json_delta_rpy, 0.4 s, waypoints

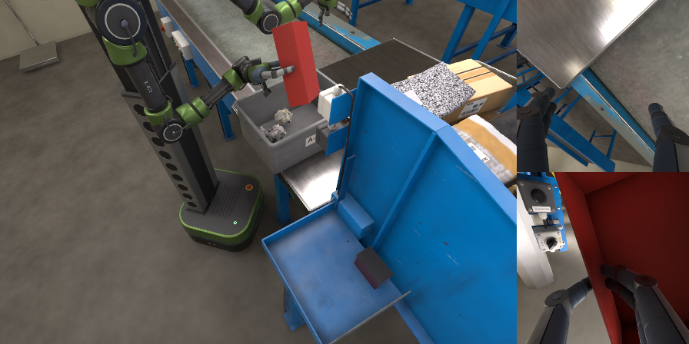R 486 -48 375, 94 -11 32, 18 96 -21, 0, tips 0 -8 146, 12 4 145, -12 8 146. L 531 686 179, 33 34 -88, -94 6 -33, 126, tips 0 75 145, 12 -74 147, -12 -74 147. Camera 677 -814 888, -26 55 -79, 95 30 -10

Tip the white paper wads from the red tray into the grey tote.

{"right": {"position": {"x": -32.9, "y": 10.2, "z": 26.0}, "rotation": {"roll": -0.7, "pitch": -11.1, "yaw": -5.6}, "thumb": {"thumb_x": 0.0, "thumb_y": 23.1, "thumb_z": -11.8}, "index": {"index_x": 0.0, "index_y": -20.7, "index_z": -12.9}, "middle": {"middle_x": 0.0, "middle_y": -28.1, "middle_z": -17.4}}, "left": {"position": {"x": -0.1, "y": -0.1, "z": 0.1}, "rotation": {"roll": 0.1, "pitch": -0.1, "yaw": 0.0}}}
